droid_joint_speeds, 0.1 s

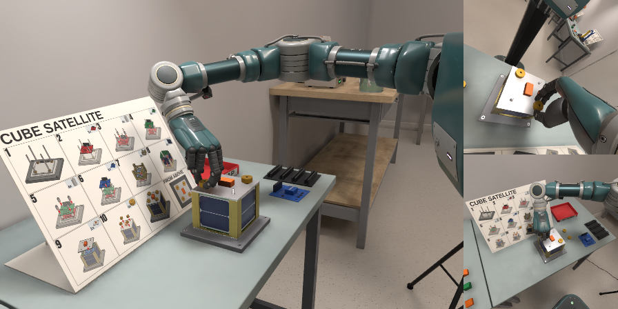R joints 93 28 -100 70 130 -95 -111, 527 -72 123, 2 2 -100, -88 47 -1, 16, tips 13 32 124, 24 63 125, 6 63 125, -10 43 56, -22 42 51. Torso joints 628. Base. Camera 269 620 420, 26 -91 -31, -96 -27 -1

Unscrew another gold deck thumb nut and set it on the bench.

[0.04, -0.23, -0.05, -0.10, -0.23, -0.41, -0.67, 0.99, 0.005, -0.021, 0.009, 0.007, 0.031, 0.010, 0.000, 0.000, 0.000, 0.000, 0.000, 0.000, 0.000, 0.000, 0.000, -0.002, 0.000, 0.000, 0.00]
